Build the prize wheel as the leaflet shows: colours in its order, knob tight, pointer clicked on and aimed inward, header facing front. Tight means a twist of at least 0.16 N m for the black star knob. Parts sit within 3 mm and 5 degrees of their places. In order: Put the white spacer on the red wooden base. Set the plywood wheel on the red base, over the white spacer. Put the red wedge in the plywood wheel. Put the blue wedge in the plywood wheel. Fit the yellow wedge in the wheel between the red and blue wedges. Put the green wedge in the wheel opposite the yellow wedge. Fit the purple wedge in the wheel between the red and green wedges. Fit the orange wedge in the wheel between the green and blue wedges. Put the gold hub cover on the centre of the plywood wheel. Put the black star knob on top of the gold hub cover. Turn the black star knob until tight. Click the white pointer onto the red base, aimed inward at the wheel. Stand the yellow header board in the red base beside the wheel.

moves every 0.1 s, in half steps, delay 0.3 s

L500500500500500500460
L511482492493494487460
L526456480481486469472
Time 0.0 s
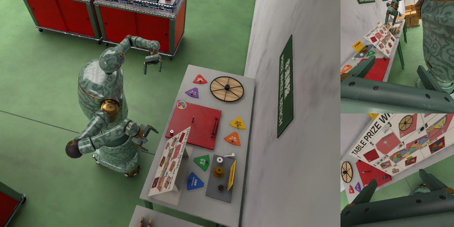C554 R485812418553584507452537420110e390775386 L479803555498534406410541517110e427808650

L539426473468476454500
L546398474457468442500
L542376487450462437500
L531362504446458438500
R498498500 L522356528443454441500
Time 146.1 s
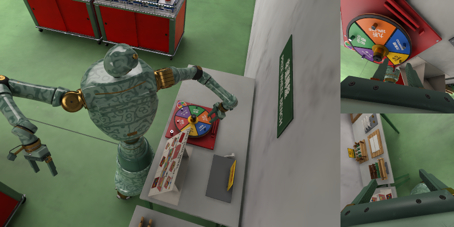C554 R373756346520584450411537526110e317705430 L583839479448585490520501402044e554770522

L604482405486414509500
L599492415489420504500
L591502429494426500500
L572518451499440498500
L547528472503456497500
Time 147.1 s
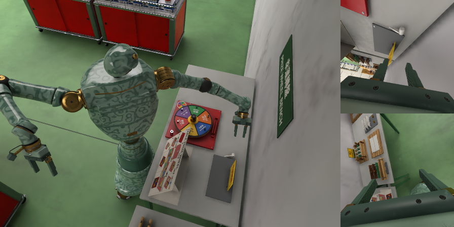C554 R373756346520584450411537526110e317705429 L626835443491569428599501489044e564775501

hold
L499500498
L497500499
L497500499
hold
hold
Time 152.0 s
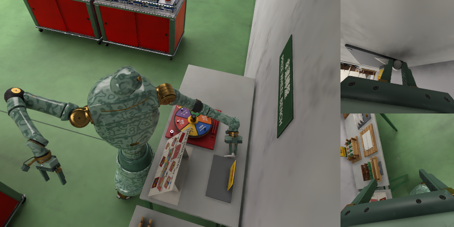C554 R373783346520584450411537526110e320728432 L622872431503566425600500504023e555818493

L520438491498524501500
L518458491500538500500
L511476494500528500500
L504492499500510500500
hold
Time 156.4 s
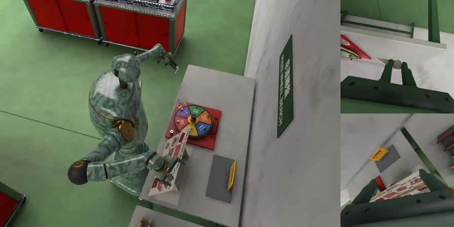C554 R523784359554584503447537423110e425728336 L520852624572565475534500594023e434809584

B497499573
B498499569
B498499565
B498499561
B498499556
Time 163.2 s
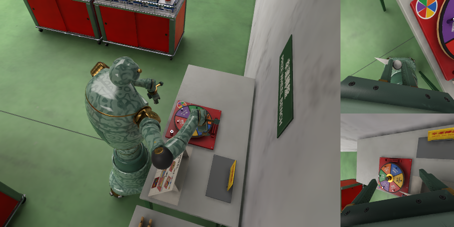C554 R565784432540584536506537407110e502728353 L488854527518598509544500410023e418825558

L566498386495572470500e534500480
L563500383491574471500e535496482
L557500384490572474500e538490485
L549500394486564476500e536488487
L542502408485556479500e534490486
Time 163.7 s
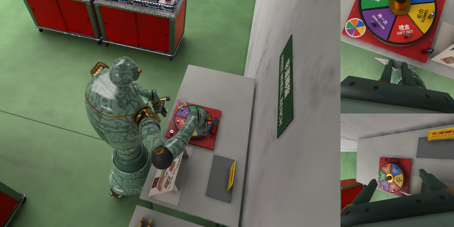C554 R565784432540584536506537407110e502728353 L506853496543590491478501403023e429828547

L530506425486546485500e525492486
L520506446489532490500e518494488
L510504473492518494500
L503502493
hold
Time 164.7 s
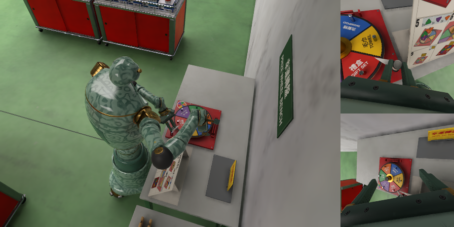C554 R565784432540584536506537407110e502728353 L518855469545577455428501430023e440825541

L494508501
L496508501
L498510500500498500500
L500510500
L500508500
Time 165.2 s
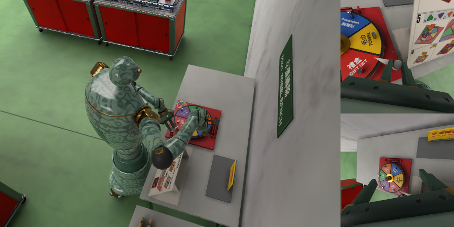C554 R565784432540584536506537407110e502728353 L517857469545578455429500430023e439826541

L500506500
L500506500
hold
hold
hold
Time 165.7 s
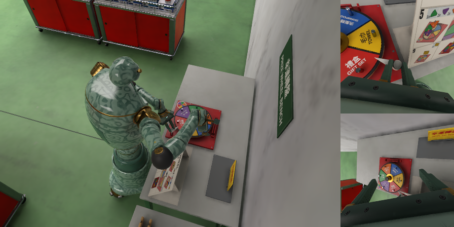C554 R565784432540584536506537407110e502728353 L517859469545578456429500429023e438826541

L498504500
L498508500
L500512500
L500514500
L500518500
L500522500e503498503
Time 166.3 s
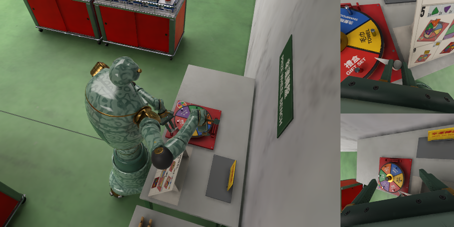C554 R565783432540584536506537407110e502728353 L517860469545577455429501429023e437827541

hold
hold
hold
L500516500
L500510502
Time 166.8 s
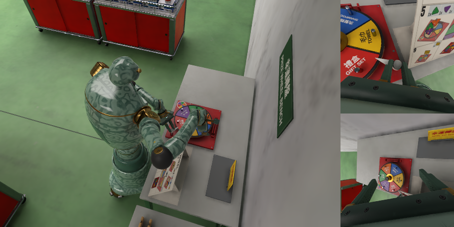C554 R565783432540584536506537407110e502728353 L517860469546576455429501429023e438826542

L500506502
L500502502
L500498502
L500496502
hold
hold
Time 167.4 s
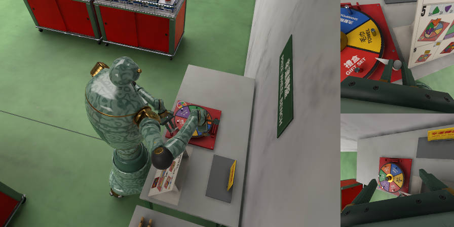C554 R565784432540584536506537407110e502728353 L517860469545577455429500429023e438826542

R522506479501496496460 L499494502500500500521
R545516457500492490460
R566534439499496488460 L499490502
R578552430499502488460 L497490503
R584570427496516491465 L494476510
R583580425490534494500 L490458519500498500500
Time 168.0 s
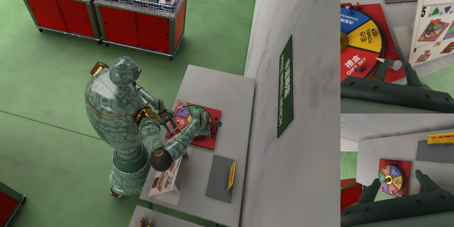C554 R570785428542583537510537407077e501732352 L517860470545577455429500429044e438826542

R582586428486554501500e561512517 L480448548500488500500
R576586431485572508500e582524526 L471446577500478498500e458492551
R568580439487584513500e594538532 L465452598498474499500e442492559
R557572446488590517500e597556539 L464458609498470499500e431488563
R547562454490592521500e592574542 L463466613498468499500e426482560
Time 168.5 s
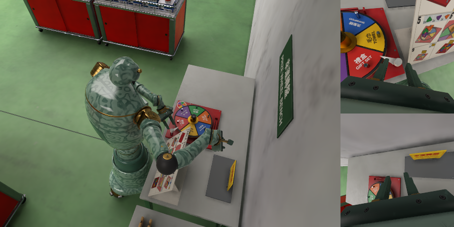C554 R591804408553582522491531405034e509738352 L514851475547577457432500427044e437823548

R538556460495594522500 L464468617500468498500e421478557
R532550468501596522500 L464472617500468498500
R527546475505594521500 L462474618500466498500
R525542482509592521500 L462476620500466498500
R522540487512584516500 L463476622500466498500e412458537
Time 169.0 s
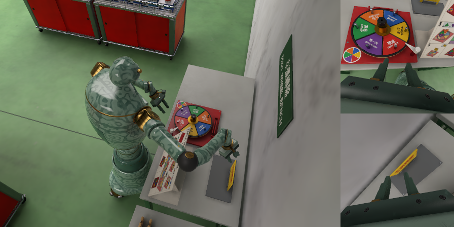C554 R606822394536590477422516440034e533754362 L505840503558576470454501411044e419820564

R519536492511570512500 L463478622500466498500e413456531
R515532494510554508500 L460478618500466498500e416450526
R508520498505532503500 L460478620500466498500e421446523
L460480620500466498500
L460480620501466498500
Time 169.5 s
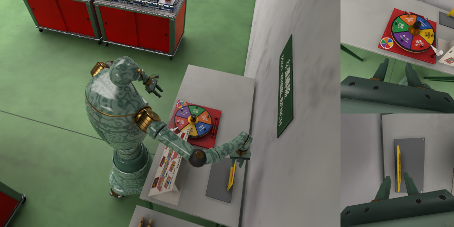C554 R612833389498596472401502514034e546775377 L494834535566574489483500401044e396809575

R500498500500500500500 L460480620501466496500
L461482616501466496500
L464482611501468498500
L469486596502472500500
L474490574502478500500
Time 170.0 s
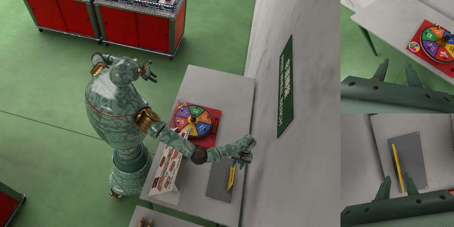C554 R613836389493597475404500527034e548778381 L484828567568573510514500401044e376793579

L485492542501486498500
hold
hold
hold
hold
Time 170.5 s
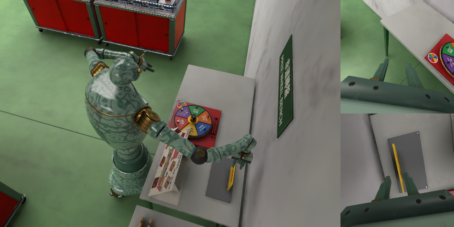C554 R613836389493597475404500527034e548778381 L477825589566571525536500407044e368783579

R494516493
R491534488500502500500
R490546484
R491550486
R491548488
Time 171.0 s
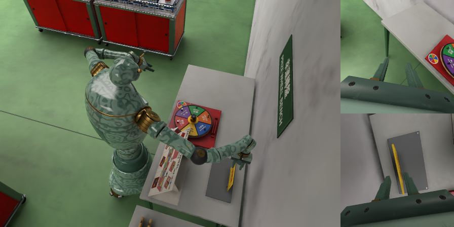C554 R612838388493597475404500528034e548778381 L477825589566571526536500407044e368783579

R493542489
R496534491
R498526492
R499518496
R498510500502500500466
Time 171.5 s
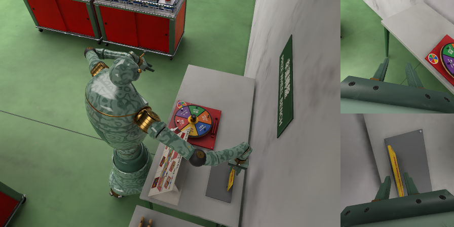C554 R610851385492596475404500528034e546782380 L477825589566571526536500407044e368784579

R498504500
R500502498
hold
hold
R500466498
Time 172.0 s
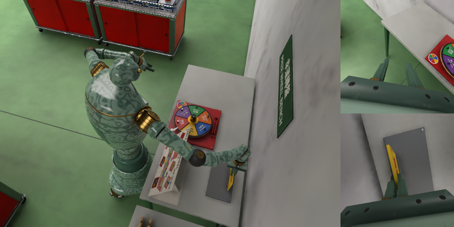C554 R610854384493597475404500528005e546783380 L477825589566571526536500407044e368784579

R498434500
R497422513
R494434534
R490450564
R486466591498500500500
R484480606
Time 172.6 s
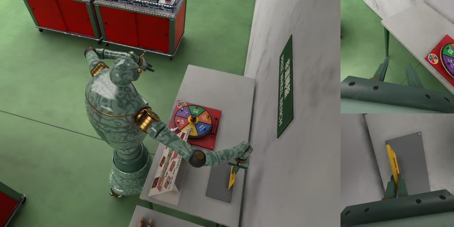C554 R610844385493597476404500528005e546779377 L477825589566571526536500407044e368784579

R485486610 L498500500
R483492611
R484496608
R483500611502498500500
R482502609
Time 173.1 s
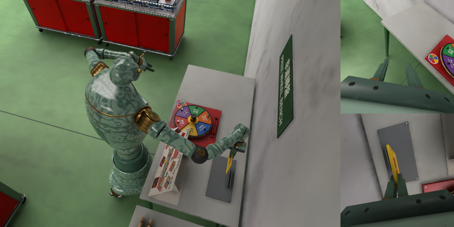C554 R607835409493597475404500528005e549780384 L477825589566571526536500407044e368784579

R482504609
R484504608
R485506610
R485508610
R483510611
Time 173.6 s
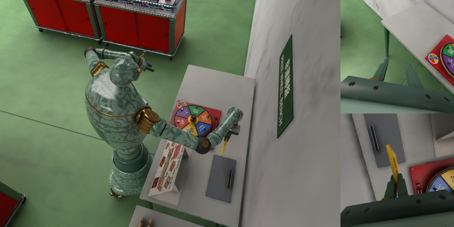C554 R602836438493597475404500528005e555785401 L477825589566571526536500407044e368783579

R484512606
R483516605
R485518596500498500500
R489520575
R491522551
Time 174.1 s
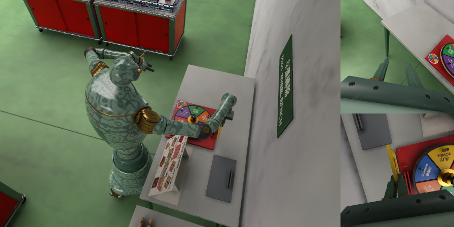C554 R598839467493597475404500528005e557787425 L477825589566571526536500407044e368783579

R496516526501500498500
hold
hold
hold
R500500492500502502500
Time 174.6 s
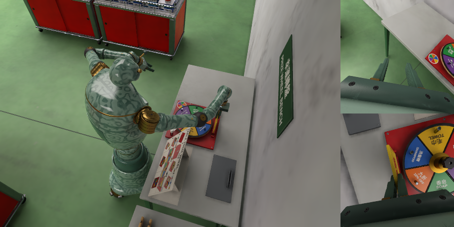C554 R596844485493597475404500527005e553788443 L477825589566571526536500407044e368783579

R500504484
R500510484
R500516490
R498516499
R498514500
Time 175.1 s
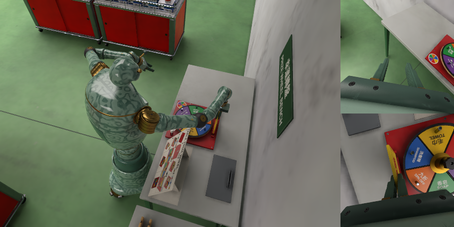C554 R596845483493597475404500528005e554788442 L477825589566571526536500407044e368783579

R500514500
R500514498
R500512500
R500512500500502500500
R500512500
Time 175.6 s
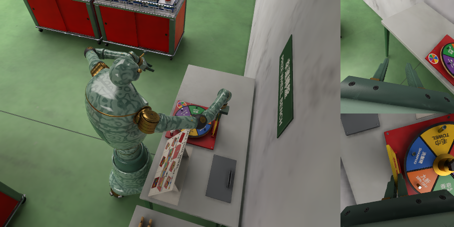C554 R596849482492597475404500528005e553790442 L477825589566571526536500407044e368783579

R500510500
R500508498
R498504499
hold
R500500500
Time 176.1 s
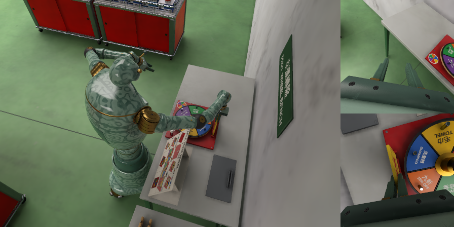C554 R596853482492597475404499528005e552791443 L477825589566571526536500407044e368783579

hold
hold
R500500500500500500529
R500498500
R498496500
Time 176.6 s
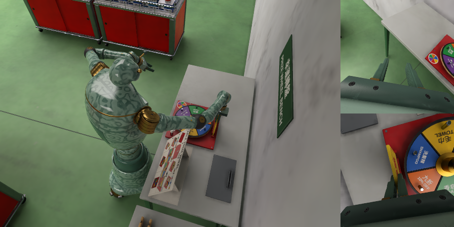C554 R596853482492597476404499529005e552791443 L476825589566571526536500407044e368783579

R498488500
R500466502
R500442502
R490430494
R475432479
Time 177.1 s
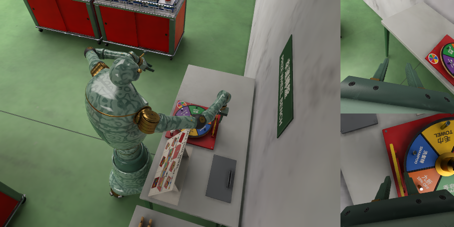C554 R596852482492597476404499528034e552791442 L477825589566571526536500407044e368783579

R448444455
R426460431
R413478418499500502500
R413490418
R424498429
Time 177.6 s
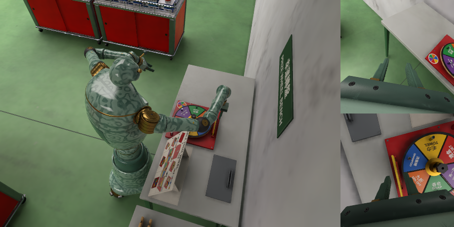C554 R591836479493597476404500528034e557786431 L477825589566571526536500407044e368783579

R442502446
R466504469
hold
hold
hold
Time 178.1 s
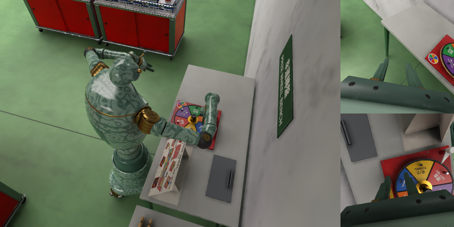C554 R571833461493597476404500528034e556782404 L476825589566571526536500407044e368783579

R521500520
R547500542
R566504563e507518581
R576510573
R579518574
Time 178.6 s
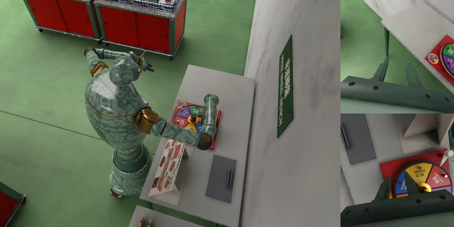C554 R571833461492597476404499528034e557782405 L476825589566571526536500407044e368783579

R573524567
R555538551
R534548533
R516550515
R505546505
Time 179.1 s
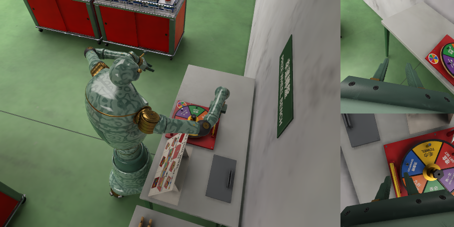C554 R590837478491596475404498529034e556786431 L477825589566571526536500407044e368783579

R502540500
R500532500
R500524500
R500514500500500500466
R500508500
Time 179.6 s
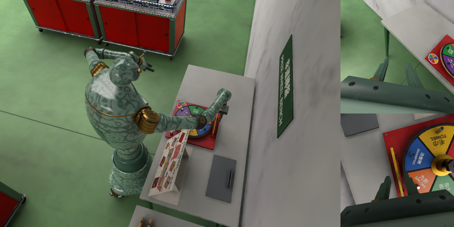C554 R595849482492597475404499528034e553791441 L477825589566571526536500407044e368783579

R500504500
hold
hold
R498504500
R500504500
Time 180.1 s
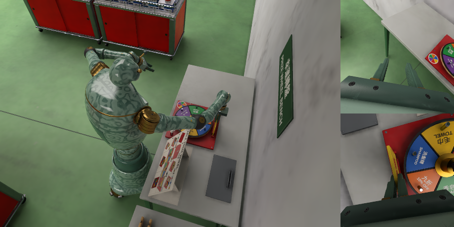C554 R595853482492596475404500528005e552792442 L477825589566571526536500407044e368783579

R500504500
R500504500
R500504500
hold
hold
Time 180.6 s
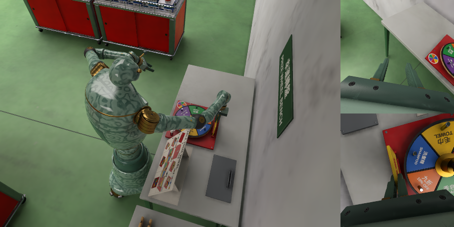C554 R596853482492596475404500528005e552792443 L476825589566571526536500407044e368783579

R500500500
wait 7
R500500500500500500529
hold
hold
R500498498
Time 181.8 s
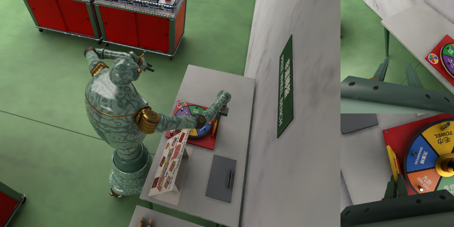C554 R596853482492596475404499528005e552792443 L477825589566571526536500407044e368783579

R500492498
R500474498
R500452500
R499432504
R500420508
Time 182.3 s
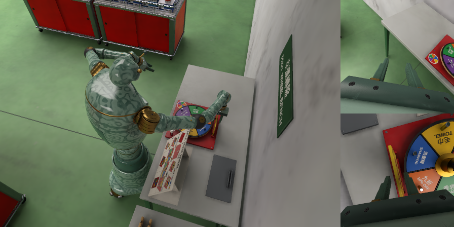C554 R596852482492596475404499528034e552792443 L477825589566571526536500407044e368783579

R499418515
R498426519
R498438519
R499450515
R499472506
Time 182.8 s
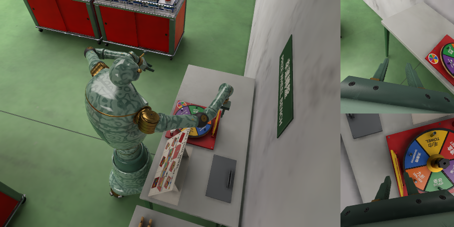C554 R596835484492597475404499528034e555784442 L477825589566571526536500407044e368783579

R500490502
hold
hold
hold
hold
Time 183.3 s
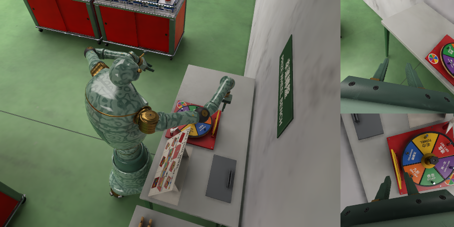C554 R596825487492596475404499528034e556778445 L477825589566571526536500407044e368783579

hold
hold
hold
hold
hold
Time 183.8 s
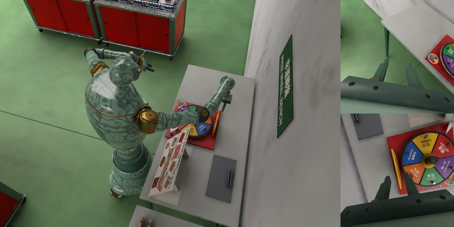C554 R596825487492597475404499529034e555778445 L477825589566571526536500407044e368783579

hold
hold
hold
hold
hold
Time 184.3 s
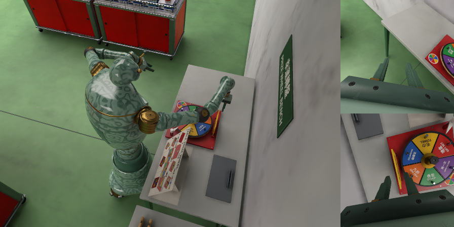C554 R596825487492596475404499528034e555778445 L477825589566571526536500407044e368783579

hold
hold
hold
hold
hold
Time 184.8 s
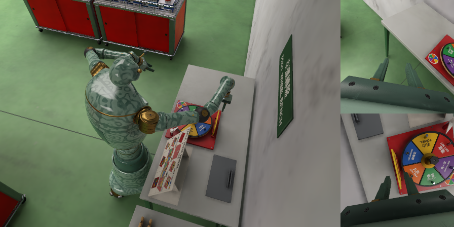C554 R596825487492596475404499528034e555778445 L477825589566571526536500407044e368783579

done
